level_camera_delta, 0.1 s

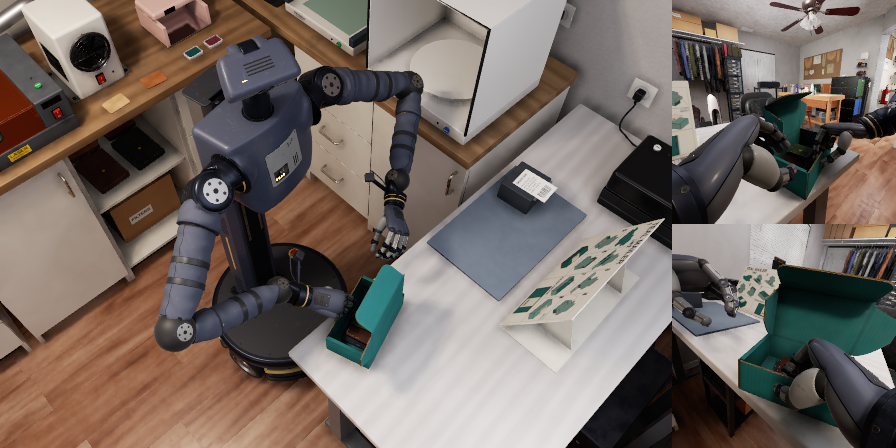R 16 1559 817, 50 80 33, 83 -35 -43, 0, tips 16 36 124, 17 55 125, 7 45 63, -10 42 56, -21 42 51. L 93 1482 928, -48 62 -62, -40 47 79, 25, tips 16 -28 124, 21 -67 125, 4 -68 125, -12 -70 122, -28 -72 109. Base. Camera 2418, -1 82 57, 100 1 0

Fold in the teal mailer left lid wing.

R499504501502500500528t499478500i499522500m500499506r500498506l500498506 L500500499500500500506t500504501i500498500m500499500r500500500l500500500 B500500500
